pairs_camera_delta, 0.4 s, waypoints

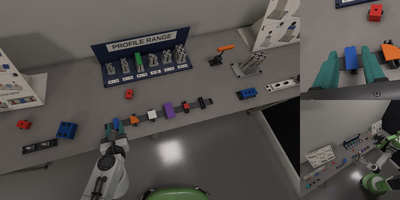R -149 114 581, -20 -55 81, 97 -23 9, 40. Base. Camera 653, 0 -36 -93

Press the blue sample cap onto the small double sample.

position x=-3 y=-4 z=+13 | base forward=+0 left=+0 turn_left=+0.0
